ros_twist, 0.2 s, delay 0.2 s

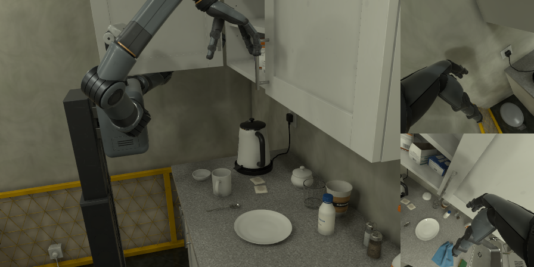R 371 -479 637, 0 0 -100, 100 0 0, 96, tips 17 -13 122, 29 106 124, 6 107 125, -18 107 121. L 598 419 471, 0 0 -100, -100 0 0, 96, tips 17 13 122, 29 -106 124, 6 -107 125, -18 -107 121. Camera 112 -1412 783, 16 92 -36, 98 -19 -7

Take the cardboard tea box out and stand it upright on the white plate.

right_twist: {linear: {x: -0.015, y: 0.043, z: -0.005}, angular: {x: -0.10, y: -0.01, z: 0.13}}
right_gripper: {position: 0.096}
right_thumb: {thumb_x: 0.000, thumb_y: 0.000, thumb_z: 0.000}
right_index: {index_x: 0.000, index_y: 0.000, index_z: 0.000}
right_middle: {middle_x: 0.000, middle_y: 0.000, middle_z: 0.000}
right_ring: {ring_x: 0.000, ring_y: 0.000, ring_z: 0.000}
left_twist: {linear: {x: 0.000, y: 0.000, z: 0.000}, angular: {x: 0.00, y: 0.00, z: 0.00}}
left_gripper: {position: 0.096}
left_thumb: {thumb_x: 0.000, thumb_y: 0.000, thumb_z: 0.000}
left_index: {index_x: 0.000, index_y: 0.000, index_z: 0.000}
left_middle: {middle_x: 0.000, middle_y: 0.000, middle_z: 0.000}
left_ring: {ring_x: 0.000, ring_y: 0.000, ring_z: 0.000}
